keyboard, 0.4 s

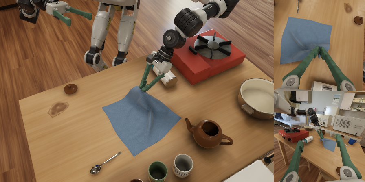R -264 563 886, 84 7 -54, -50 -30 -81, 124. L 31 743 625, -47 83 -31, -55 -1 83, 2. Camera 1559, 0 78 63, 100 0 0

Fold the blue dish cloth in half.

L> a66 f11 s31 k5 e2 j8
